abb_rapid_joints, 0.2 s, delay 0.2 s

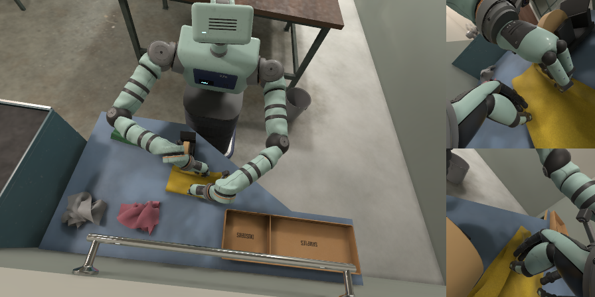R joints 79 42 -54 98 107 -76 -4, 528 -2 33, 5 0 -100, 1 100 0, 9, tips 13 29 104, 18 50 105, 3 50 105. L joints 88 32 -56 64 124 -83 -23, 613 0 32, -6 0 -100, 1 100 0, 9, tips 13 -29 105, 18 -50 105, 4 -51 105. Torso joints 118. Base. Camera 810 32 875, -44 5 -90, -11 99 11
T_ROB_R: MoveAbsJ [78.8,42.1,-53.7,97.7,106.9,-76.3,-4.3], vmax, fine, tool0;
T_ROB_R: g_MoveTo 8.8;
T_ROB_R: Set_thumb [12.5,28.7,104.3];
T_ROB_R: Set_index [17.5,49.7,104.9];
T_ROB_R: Set_middle [3.4,50.4,105.3];
T_ROB_L: MoveAbsJ [87.9,32.0,-55.5,64.0,123.9,-83.3,-23.2], vmax, fine, tool0;
T_ROB_L: g_MoveTo 9.0;
T_ROB_L: Set_thumb [13.0,-28.7,104.9];
T_ROB_L: Set_index [17.6,-49.6,105.5];
T_ROB_L: Set_middle [3.7,-51.0,105.4];
Set_torso [118.4];
Set_base [0.0,0.0,0.0];

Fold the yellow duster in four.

T_ROB_R: MoveAbsJ [78.7,41.9,-53.8,97.6,106.7,-76.2,-4.4], vmax, fine, tool0;
T_ROB_R: g_MoveTo 0.0;
T_ROB_R: Set_thumb [13.7,37.6,102.0];
T_ROB_R: Set_index [17.5,44.3,104.0];
T_ROB_R: Set_middle [3.4,46.3,104.4];
T_ROB_L: MoveAbsJ [87.6,32.0,-55.5,64.1,123.6,-83.0,-23.4], vmax, fine, tool0;
T_ROB_L: g_MoveTo 5.3;
T_ROB_L: Set_thumb [13.1,-30.2,104.9];
T_ROB_L: Set_index [17.6,-48.1,105.5];
T_ROB_L: Set_middle [3.7,-48.2,105.3];
